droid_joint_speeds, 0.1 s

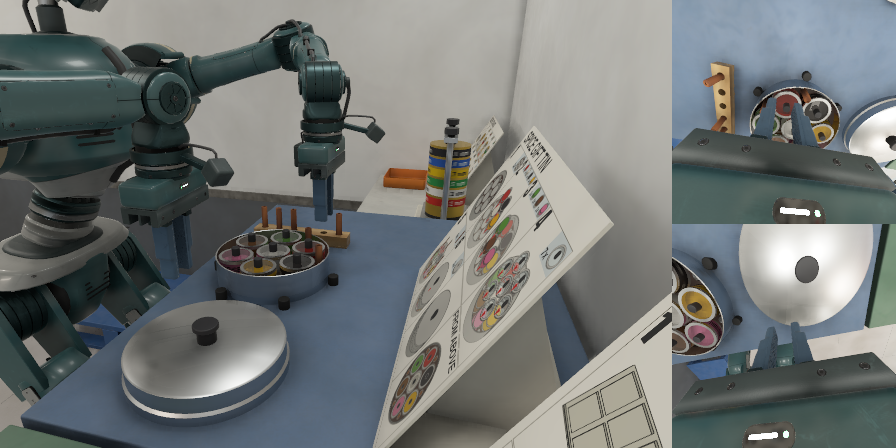R joints 101 57 -96 128 -83 89 -109, 347 -199 111, -1 0 -100, 1 -100 0, 20. L joints 107 17 -108 89 107 -78 66, 475 38 115, 1 0 -100, -1 -100 0, 23. Torso joints 378. Base. Camera 676 -642 365, -24 90 -36, 97 26 0

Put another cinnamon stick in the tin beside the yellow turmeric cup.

[0.00, 0.01, 0.00, 0.01, 0.00, 0.00, 0.00, 0.82, 0.11, 0.60, -0.11, 0.38, -0.05, 0.00, -0.23, 0.76, 0.000, 0.000, 0.000, 0.00]
